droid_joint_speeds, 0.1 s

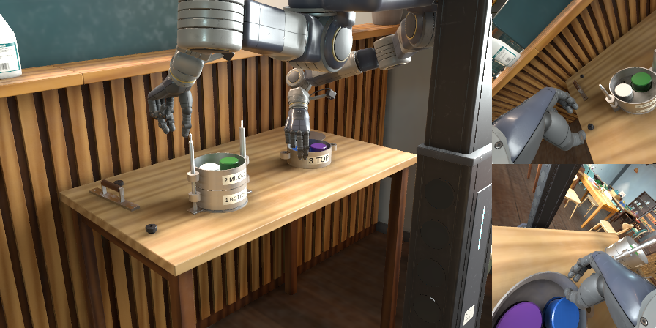R joints 36 69 -100 54 113 -85 -117, 469 -197 51, 0 -1 -100, -64 76 0, 19, tips 16 30 124, 23 64 126, 7 64 125, -10 40 62, -22 39 56. L joints 95 102 -95 126 73 -48 41, 396 323 257, 0 0 -100, -100 0 0, 44, tips 15 -17 124, 23 -77 126, 6 -76 125, -10 -40 66, -21 -39 60. Torso joints 621. Base. Camera -541 971 579, 69 -63 -34, -68 -73 -2

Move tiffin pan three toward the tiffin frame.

[0.15, 0.18, 0.05, 0.30, 0.06, -0.10, 0.19, 0.80, 0.000, 0.000, 0.000, 0.000, 0.000, 0.000, 0.000, 0.000, 0.000, 0.000, 0.000, 0.000, 0.000, 0.000, 0.000, -0.31, -0.13, 0.31, -0.09, 0.14, -0.39, 0.09, 0.54, 0.000, 0.000, 0.000, 0.000, 0.000, 0.000, 0.000, 0.000, 0.000, 0.000, 0.000, 0.000, 0.000, 0.000, 0.000, -0.004, 0.000, 0.000, 0.00]
